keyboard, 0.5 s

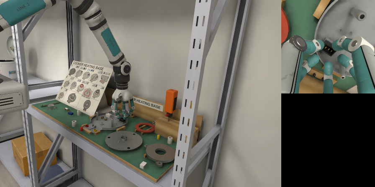R -70 388 911, 5 100 3, -53 0 85, 35, tips 0 -25 147, 23 -7 146, 16 21 147, -15 20 147, -24 -8 147. Base. Camera 451, 2 28 96, 100 -6 0

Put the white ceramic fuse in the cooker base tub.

> r18 middle -1 0 0
